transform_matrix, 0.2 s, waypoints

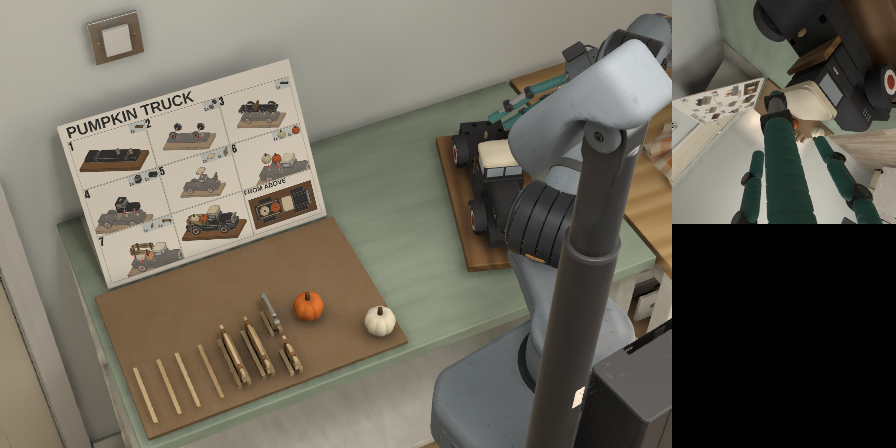R 532 -287 198, 37 74 -57, -23 -52 -82, 82. Base. Camera -516 730 1519, 58 -36 -73, -55 -83 -2
matrix: 0.902 -0.228 0.365 0.532 -0.430 -0.522 0.737 -0.287 0.023 -0.822 -0.569 0.198; gripper: 0.082
base: 0.000 0.000 0.000

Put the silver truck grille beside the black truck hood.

matrix: 0.955 -0.093 0.282 0.532 -0.280 -0.603 0.747 -0.251 0.101 -0.792 -0.602 0.218
